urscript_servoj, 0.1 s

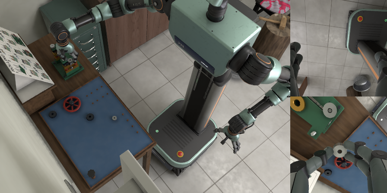R joints 10 51 80 51 -94 -136, 444 -546 1015, -1 2 -100, -62 78 2, 17, tips 0 -18 145, 12 16 146, -12 17 147. L joints -57 21 118 13 -60 101, 92 311 835, 0 0 -100, 0 -100 0, 126, tips 0 75 145, 12 -74 147, -12 -74 147. Torso joints 893. Base. Camera 825 413 2446, -33 -32 -89, -73 68 2
servoj([0.1761, 0.8840, 1.4001, 0.8820, -1.6491, -2.3768]) # right
rq_move(220) # right
set_thumb([0.000, -0.018, 0.145]) # right
set_index([0.012, 0.016, 0.146]) # right
set_middle([-0.012, 0.017, 0.147]) # right
servoj([-0.9874, 0.3715, 2.0532, 0.2341, -1.0467, 1.7662]) # left
rq_move(0) # left
set_thumb([0.000, 0.075, 0.145]) # left
set_index([0.012, -0.074, 0.147]) # left
set_middle([-0.012, -0.074, 0.147]) # left
set_torso([0.893])
set_base([0.000, 0.000, 0.0000])

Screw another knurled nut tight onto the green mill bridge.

servoj([0.1527, 0.9923, 1.2782, 0.9939, -1.5700, -2.4897]) # right
rq_move(250) # right
set_thumb([0.000, -0.012, 0.143]) # right
set_index([0.012, 0.011, 0.145]) # right
set_middle([-0.012, 0.014, 0.146]) # right
servoj([-0.9870, 0.3728, 2.0529, 0.2351, -1.0467, 1.7666]) # left
set_base([0.000, 0.000, -0.0004])
